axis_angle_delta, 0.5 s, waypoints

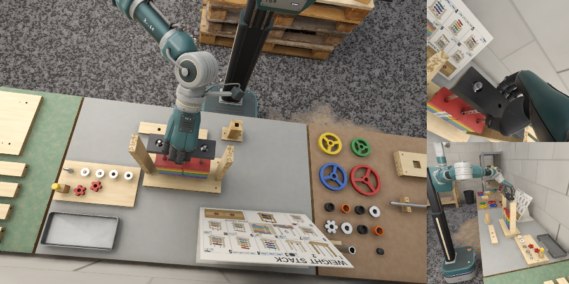R 592 -239 338, 0 -19 -98, 100 2 0, 44, tips 15 18 125, 21 76 126, 4 76 126, -12 76 122, -27 73 110. Base. Camera 791 -202 933, -35 7 -93, -8 99 10

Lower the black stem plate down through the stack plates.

position: -0.1 0.0 -7.9; rotation: -0.74 -0.65 -0.17 0.1; gripper: 2.9; thumb: 0.1 4.4 -1.7; index: -0.1 -2.5 -0.6; middle: 0.1 -1.5 -0.5; ring: 0.0 -0.6 -0.1; little: 0.0 0.0 0.0
base: 0.0 0.0 0.0
